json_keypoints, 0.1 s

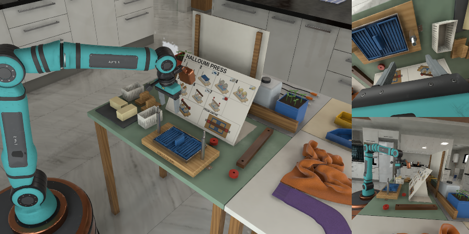R 702 -103 157, 10 3 -99, -33 94 -1, 78. Camera 242 -1135 913, 35 73 -59, 90 -43 0
{"arm": {"points": [689.6, -106.3, 276.3, 718.1, -149.0, 157.3, 685.7, -56.4, 156.7]}}

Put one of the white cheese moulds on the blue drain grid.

{"arm": {"points": [671.2, -24.7, 246.4, 691.5, -70.4, 126.8, 661.4, 22.9, 126.2]}}
